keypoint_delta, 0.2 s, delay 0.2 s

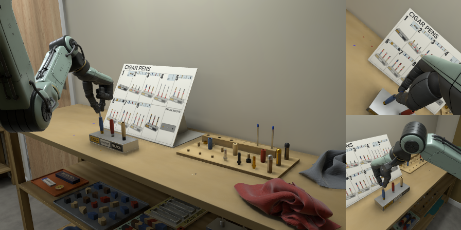R -281 276 1190, 3 100 3, 62 -5 79, 0, tips 19 46 149, 22 65 151, 8 54 77, -13 52 68. Camera 414, -1 26 97, 100 4 0

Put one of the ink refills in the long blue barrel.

R500517500497500497502499504t502507498i501492497m500500500r500499501
